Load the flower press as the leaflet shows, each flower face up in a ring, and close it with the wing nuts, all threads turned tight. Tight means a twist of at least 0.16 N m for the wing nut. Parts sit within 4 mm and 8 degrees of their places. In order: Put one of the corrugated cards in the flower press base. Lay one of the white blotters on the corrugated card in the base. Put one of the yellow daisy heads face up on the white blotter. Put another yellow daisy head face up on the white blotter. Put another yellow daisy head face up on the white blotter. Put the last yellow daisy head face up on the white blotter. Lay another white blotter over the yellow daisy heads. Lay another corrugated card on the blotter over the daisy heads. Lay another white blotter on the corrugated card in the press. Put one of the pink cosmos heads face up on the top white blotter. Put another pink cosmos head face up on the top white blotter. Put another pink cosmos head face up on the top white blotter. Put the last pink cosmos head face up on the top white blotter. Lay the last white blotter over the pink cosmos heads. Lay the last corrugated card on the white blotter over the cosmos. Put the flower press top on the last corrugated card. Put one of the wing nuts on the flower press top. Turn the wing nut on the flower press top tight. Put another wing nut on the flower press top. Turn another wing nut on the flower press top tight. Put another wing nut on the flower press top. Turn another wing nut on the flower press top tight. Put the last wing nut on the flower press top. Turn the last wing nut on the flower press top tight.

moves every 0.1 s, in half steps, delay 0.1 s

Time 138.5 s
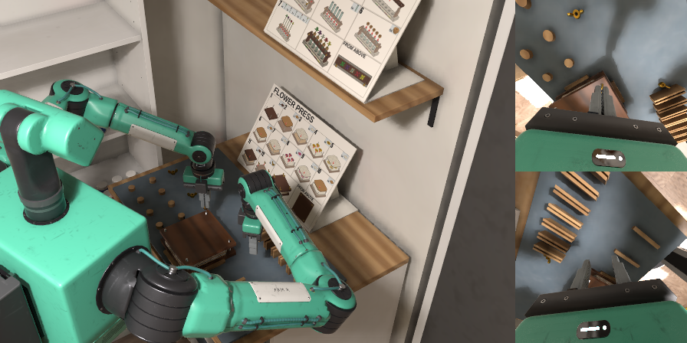C540 R498819545500600500480500402041e537774460 L461826592500600500599500487002e376735593

L499512497
L499506497
hold
hold
L499500497
L499502497
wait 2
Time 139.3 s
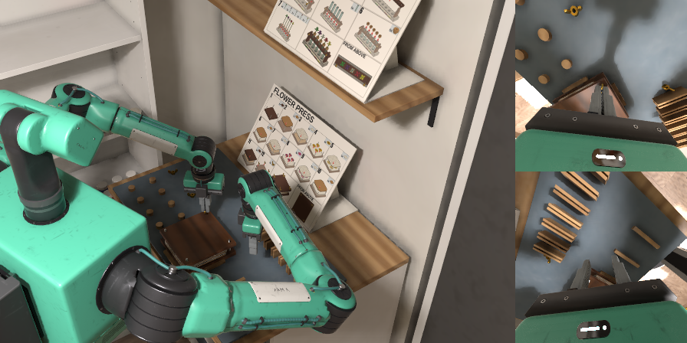C540 R498819545500600500480500402041e537774460 L461830592500600500599500487002e376737593

L499502497500546500500e508502498
L499502497500592500500
L499502497500610500500e505498498
L499502497500610500500
L499502497500612500500e510498499
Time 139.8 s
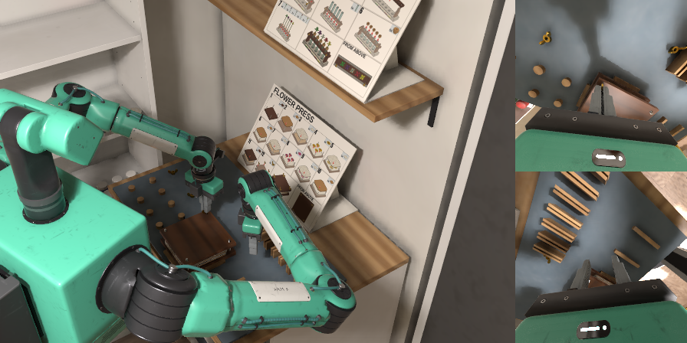C540 R498819545500600500480500402041e536773460 L461830592500600500571500430002e377737593

L499500497500612500500
L499500497500612500500
L498500496500612500500e505502498
L498500496500612500500
L498500496500610500500e510496499
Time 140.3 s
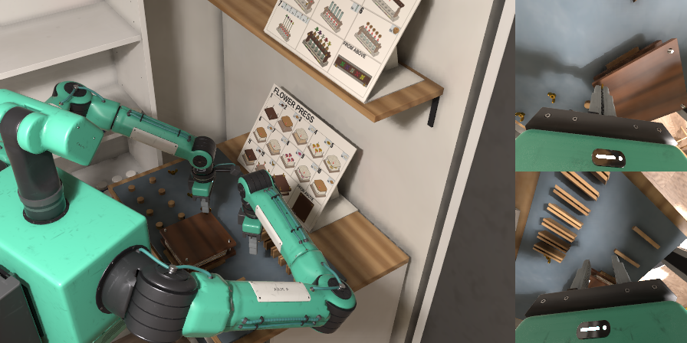C540 R498819545500600500480500402041e537773460 L462830592500600500475500403002e377736593

L498500496501610498500
L498500496501612498500
L497500498500612500500e505502498
L498500499500610500500
L498500499500610500500
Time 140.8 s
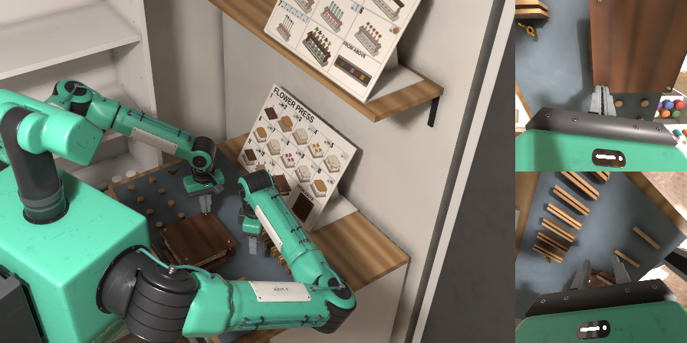C540 R498818545500600500480500402041e537773460 L461830592500600500404500473002e377735593

L498500499501610498500e503502499
L498500499501610498500
L498500499500612500500e505502498
L498500499500612500500
L498498499501604498500e507498499
